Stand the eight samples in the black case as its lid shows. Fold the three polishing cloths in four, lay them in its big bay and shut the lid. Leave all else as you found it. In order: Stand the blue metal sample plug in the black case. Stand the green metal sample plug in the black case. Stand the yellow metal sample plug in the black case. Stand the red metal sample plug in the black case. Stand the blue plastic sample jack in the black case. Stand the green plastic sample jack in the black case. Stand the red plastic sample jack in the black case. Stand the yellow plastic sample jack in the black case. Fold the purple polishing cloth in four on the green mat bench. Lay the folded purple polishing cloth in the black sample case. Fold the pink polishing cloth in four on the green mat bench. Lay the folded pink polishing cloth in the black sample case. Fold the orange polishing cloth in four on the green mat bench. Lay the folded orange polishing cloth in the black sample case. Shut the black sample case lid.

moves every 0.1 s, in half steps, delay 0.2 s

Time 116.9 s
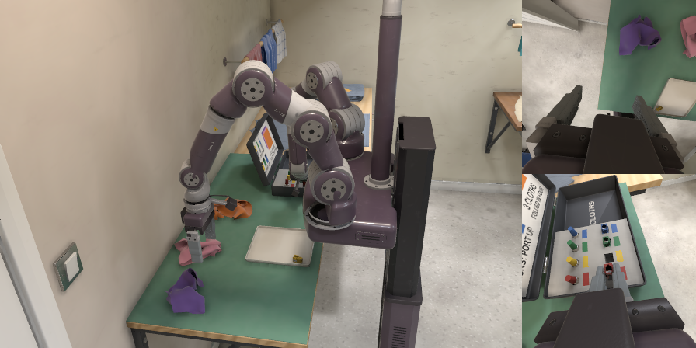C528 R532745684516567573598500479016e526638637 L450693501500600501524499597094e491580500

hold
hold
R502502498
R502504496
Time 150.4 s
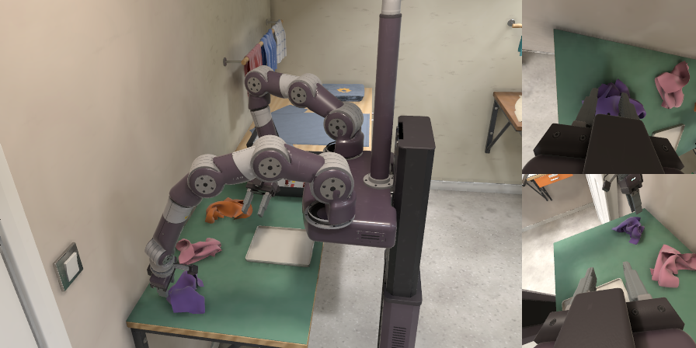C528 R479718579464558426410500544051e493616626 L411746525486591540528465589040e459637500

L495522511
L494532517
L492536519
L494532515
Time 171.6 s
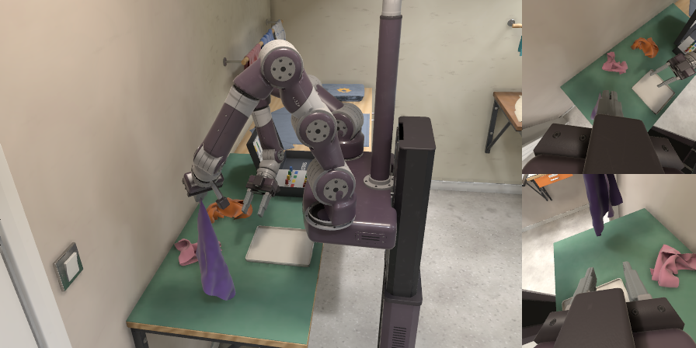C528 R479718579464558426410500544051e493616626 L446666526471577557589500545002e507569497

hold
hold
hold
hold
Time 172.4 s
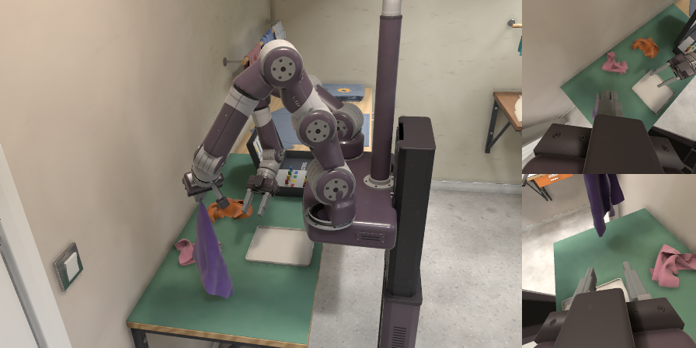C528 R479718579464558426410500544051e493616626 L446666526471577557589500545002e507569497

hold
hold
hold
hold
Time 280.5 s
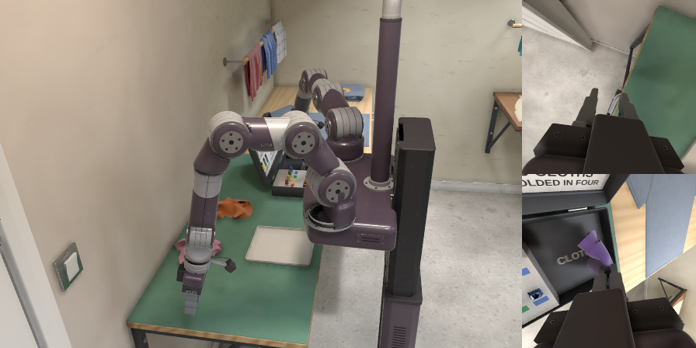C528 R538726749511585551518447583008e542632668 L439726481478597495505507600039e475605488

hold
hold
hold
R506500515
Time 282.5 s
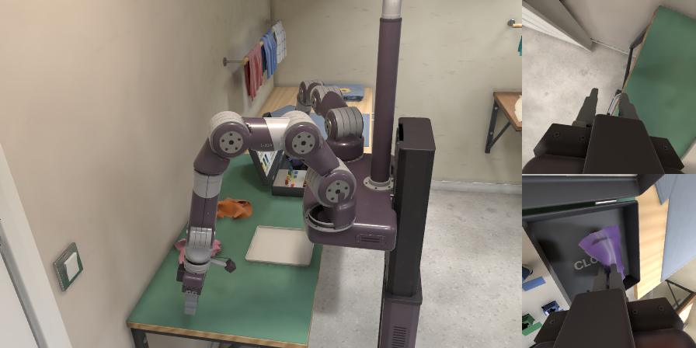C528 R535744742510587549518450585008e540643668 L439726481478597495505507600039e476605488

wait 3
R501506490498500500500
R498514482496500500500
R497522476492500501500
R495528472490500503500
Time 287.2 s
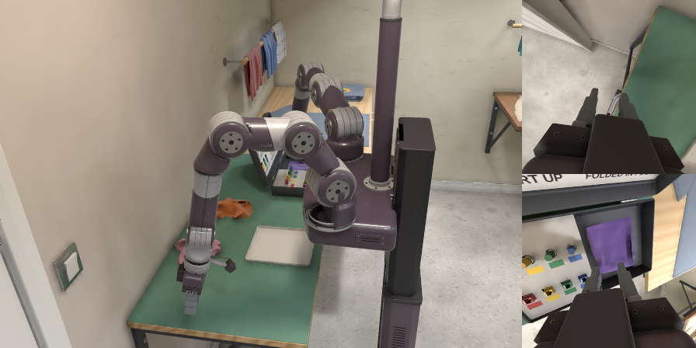C528 R532734727508593536519463591032e539624665 L439726481478597495506507600039e476605489

R473472405489480511500 L515498589507518505500
R467472395488478514500e496442468 L515500597507520505500
R469476391486478514500e495452460 L515502597506520503500
R469480391486476514500e480454466 L515504597506520503500
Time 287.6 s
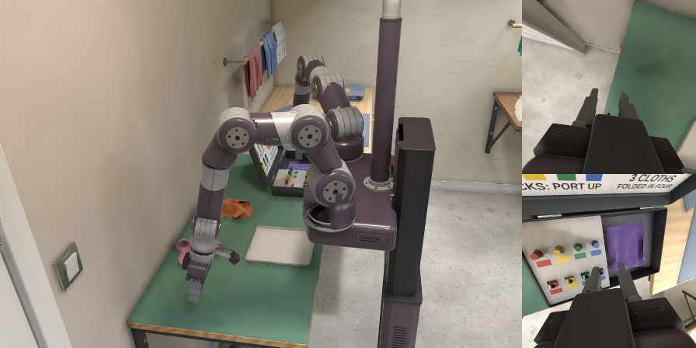C528 R527729711497595531510469595032e538612660 L441726498475597500517504598039e483607499

R463484388484472516500e497462478 L515504597506522503500
R456488368478466521500e497466478 L515510597504522502500
R456486362476466521500e493468479 L513512597504522502500
R459492378480470516500e488482485 L513516595504522502500
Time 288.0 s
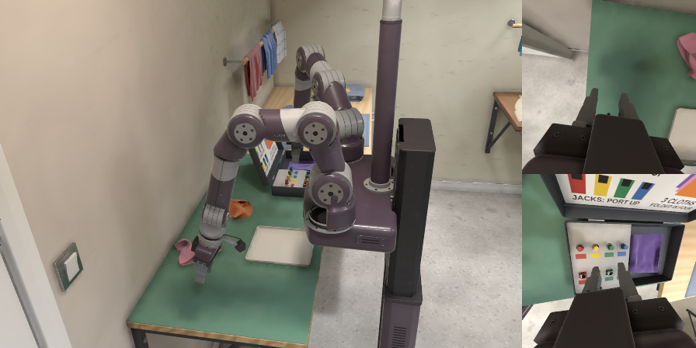C528 R521725692485596523496476597032e537604654 L444727519473596507531502595039e487609510

R461496388482470514503e484490488 L513518595504522504500
R461496390482470514500e480494486 L511520595504522504500
R461496390482472514503e476498485 L511520595504522502500
R461496390482472514500 L511520595502522502500
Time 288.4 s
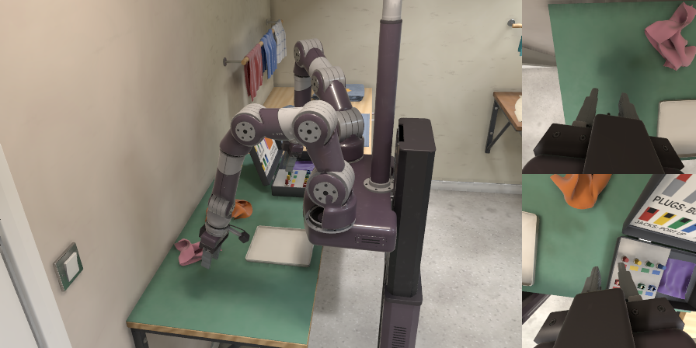C528 R512724668471596505477488597035e534601651 L447731539473595513545501589039e489614521

R461496394481474512500 L511522591502522502500
R470498413485478510500 L509518575504518502500
R478498436489484507500 L508512553504512502500
R490498463493490505500 L503504528
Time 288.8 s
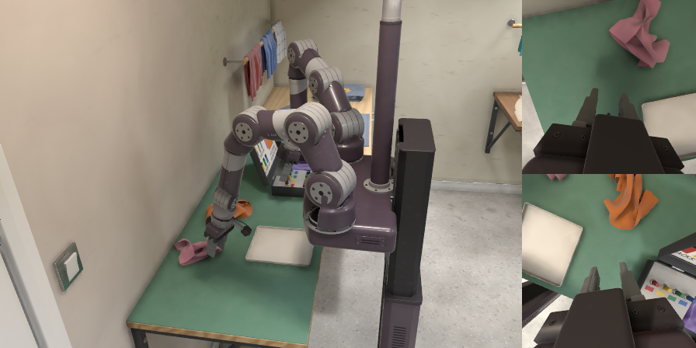C528 R504723647465593487460497591038e528601647 L449736558474595517559501581039e488619532

R498498484e495502495
Re501500494 L502498500500502500500
hold
hold
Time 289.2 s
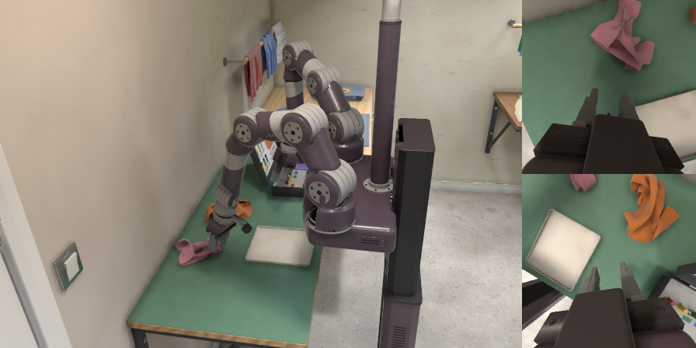C528 R502723640464591481454500589038e526602647 L449737564475595519561500579039e488620534

Re499500494
Re501500492
hold
Re499500494
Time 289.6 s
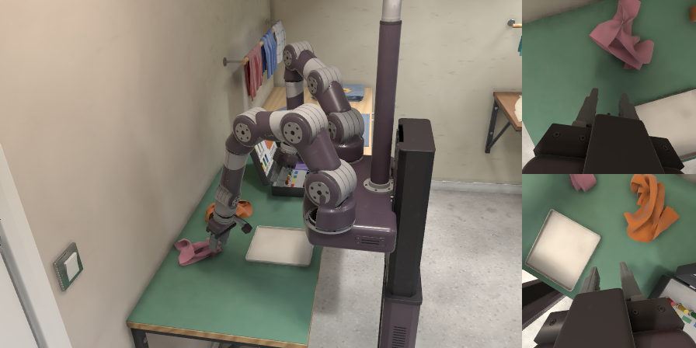C528 R501723641463591481454500589038e526602646 L449737564475595519562501578039e488620534

Re499500494
R500496496 L500498496
R497496494 L499498494
L499498494
Re499498494
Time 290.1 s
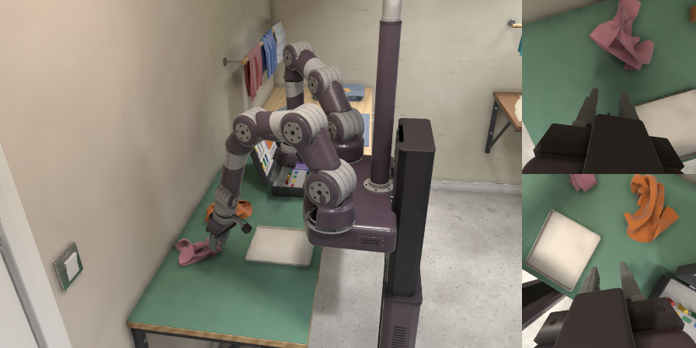C528 R501723640463591481454500589038e526602646 L449737564475595519562501578039e488620534

Re501498492
Re501498492
Re499500494
Re500498496
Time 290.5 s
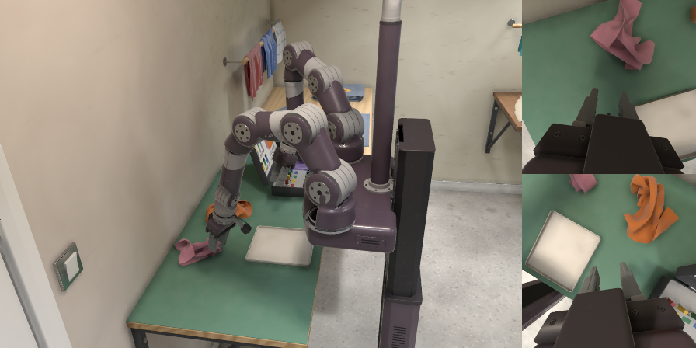C528 R501723640463591481454500589038e526602645 L449737563475595519562501578039e488620534

Re500498496
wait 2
L491496505499506506497
L477494513495512513494
L466492520492518517500
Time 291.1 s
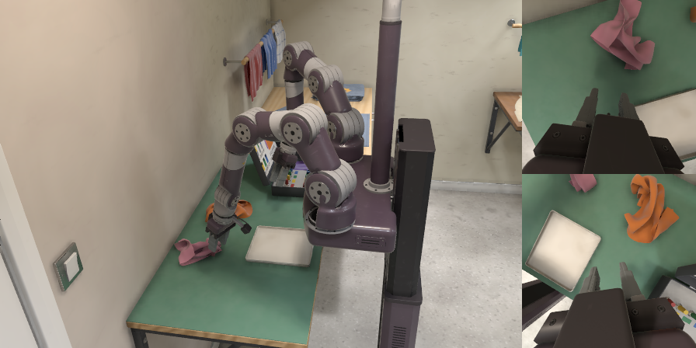C528 R501723640463591481454500589038e526602645 L449737563475595519562501578038e488621534

L460490523490522521497
L459490525493526523500
L459492525495526525500
L462500523497524523500
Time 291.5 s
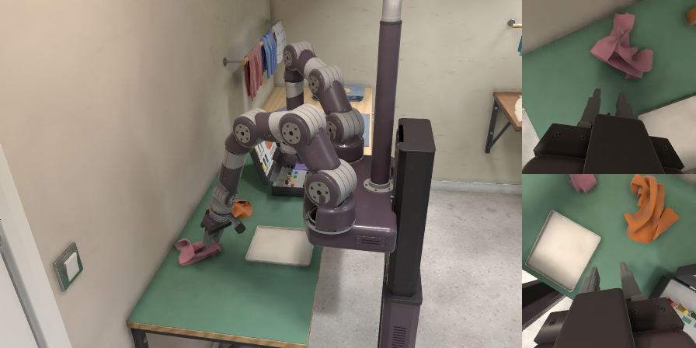C528 R501723640463591481454500589038e526602645 L441736568465592518572514568030e488623536

L466510522496522521500
L468528520500520520500
L472542515502520518497
L481542508502516514500
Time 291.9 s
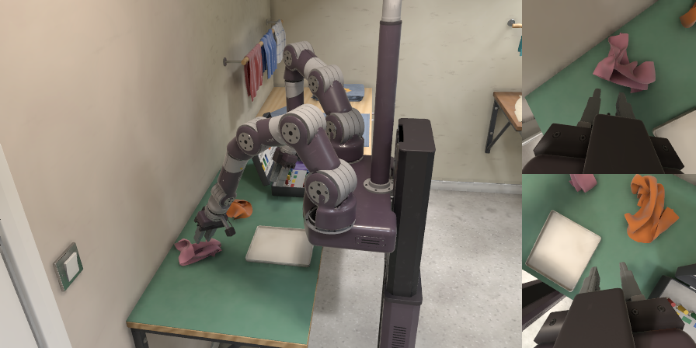C528 R501723640463591481454500589038e526602645 L433737573455587522579528554030e490633535

L487532506503512510500
L494516503503506506500
L500504498
hold
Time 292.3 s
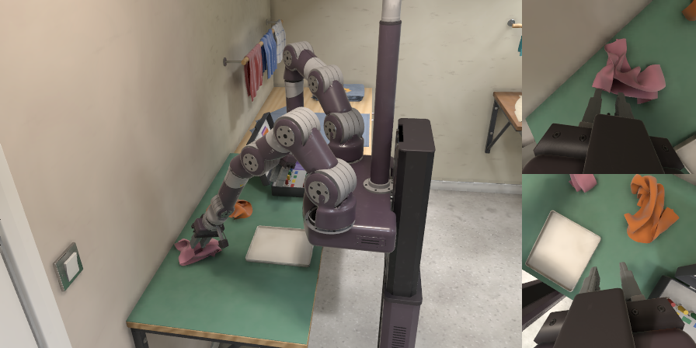C528 R501723640463591481454500589038e526602645 L428745576450582528582534546027e492645533

hold
hold
hold
L494508503
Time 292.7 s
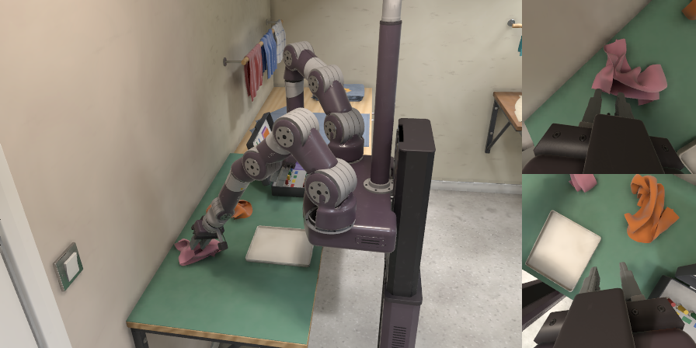C528 R501723640463591481454500589038e526602645 L429746576450582528582534546027e492645532

L489520507
L481530512
L480532515
L481528512
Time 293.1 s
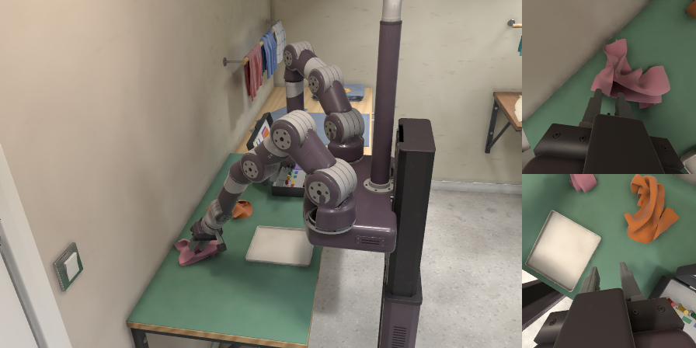C528 R501723640463591481454500589038e526602645 L426749578450582528582534546027e490649534

L487520508
L494510503
hold
hold
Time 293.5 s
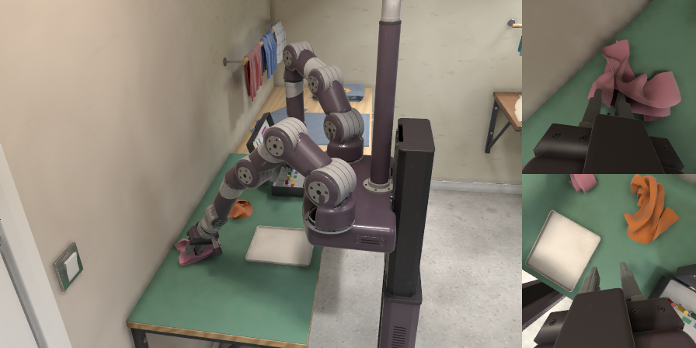C528 R501723640463591481454500589038e527602645 L423755580450582528582534546027e487654536

hold
L502498498500500500472
hold
hold
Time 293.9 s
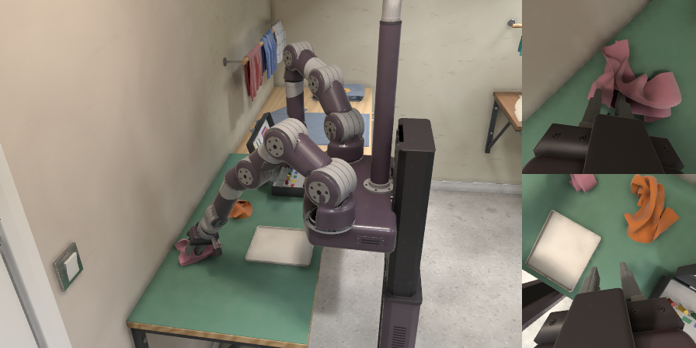C528 R501723640463591481454500589038e526602645 L423754580450582528582534546009e487654536

hold
hold
hold
R496496486498496502500 L504486496502502496500
R493496475497492506500 L507472491503506490500
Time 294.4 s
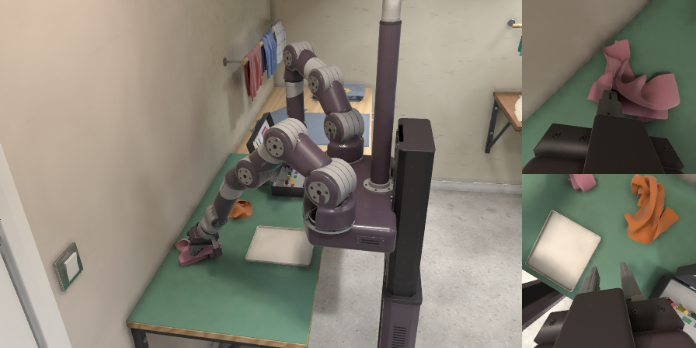C528 R501723640463591481454500589038e526602645 L423754580450582528582534546002e487654536

R489494461495488511500 L511458487504508485500
R486492453493484513500 L514452484502510482500
R484492450493482513500 L516446482500512480500
R484494452491484513500 L516440480498514480500
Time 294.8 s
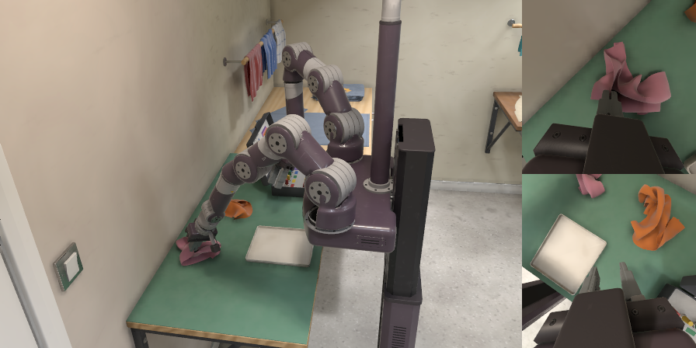C528 R499722633460588475447500585038e525603644 L425747578459585532587526542002e485645534

R484494450491484513500e492508499 L515434476494516485500e469412496
R484494448489482511500e491508495 L517430470490518487500e471408495
R482494448489482511500 L518428466487520489500
R483494446489482511500 L520426463485522492500
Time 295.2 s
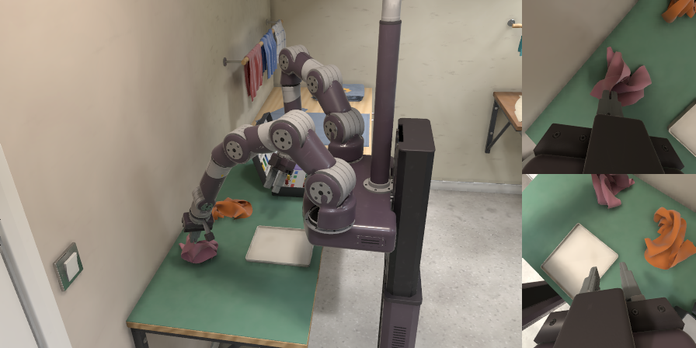C528 R495721623456582464437500578038e522605643 L427734574472590533593517532002e480627533

R482494446491484511500 L519424459481522494500
R481494444491484511500 L519422457479522496500
R481494442489482509500 L517422454477520497500
R481494444489482509500e461518491 L516424452475518497500e511460493
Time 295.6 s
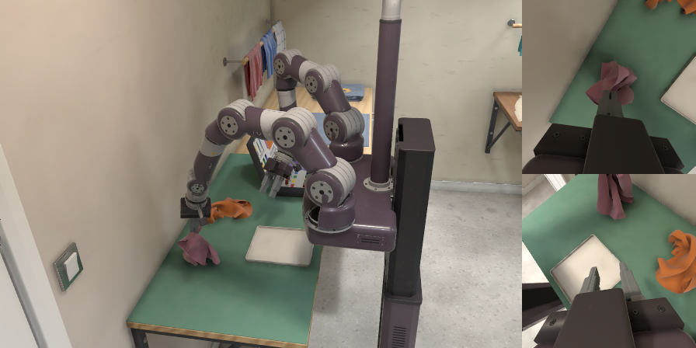C528 R490721612455576453428500569038e517608640 L431718567480595526597517515002e479609531

R479492444489482509500 L516426450471516497500
R479494442487482510500 L516426448472514499500
R479494440487482510500 L516426446472512501500
R479494442487484510500 L516428446472512501500
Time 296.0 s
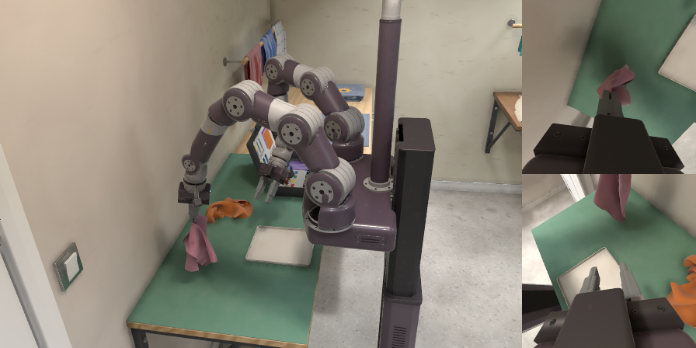C528 R486720600458569441419501559038e509611637 L434703557484598511599516500002e486597527

R479492442489484507500 L518428446474510503500
R481494444489484507500 L518430448479508507500
R484494454491486507500 L520434449483506510500
R490496467493490505500 L522436449488504514500
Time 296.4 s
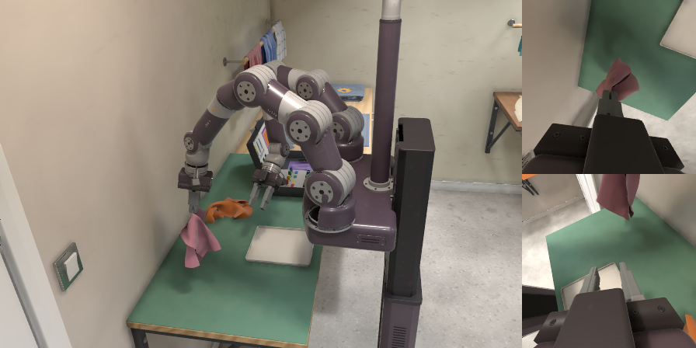C528 R481719589462562431412501548038e502615631 L438688547481598496598518490002e494587523

R496496482494494503500 L522438451494502517500
L524442451498502518500
L525442453500502520500
L525446453500500520500
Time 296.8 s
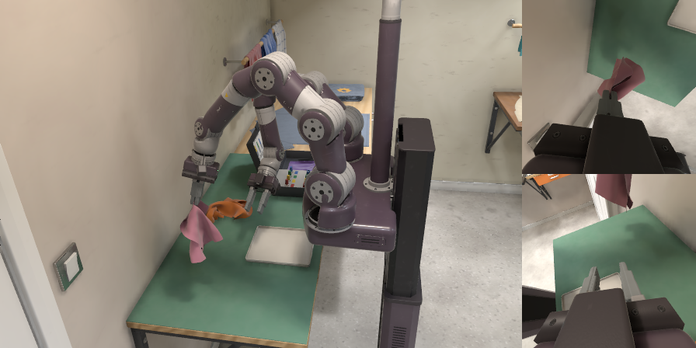C528 R480718584465558426410501544038e499616629 L442676537470595492595529487002e507578515

R502500498 L520454461500500518500
L515466472499500512500
L508482485
L503494494500500502500
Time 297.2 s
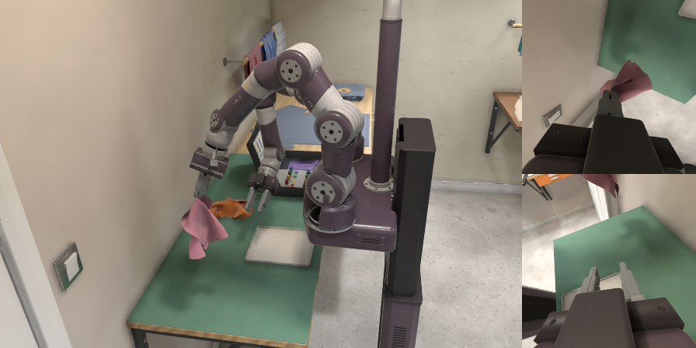C528 R480719584465558427410501544038e499617629 L446667529458590493590541487002e519573508

hold
hold
hold
hold
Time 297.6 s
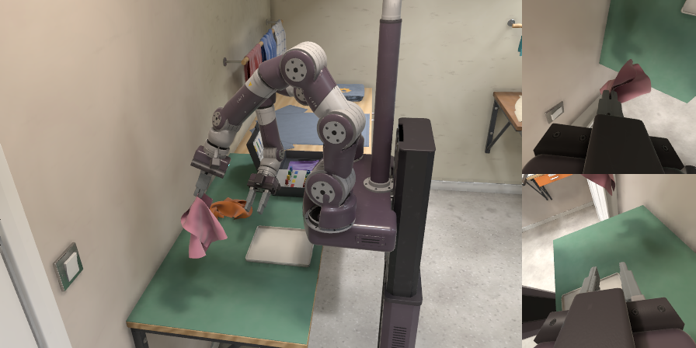C528 R480719584465558427410501544038e499617629 L446667528458590492590541487002e520573507

R504498500
R504500502 L504498500
R504502504
hold
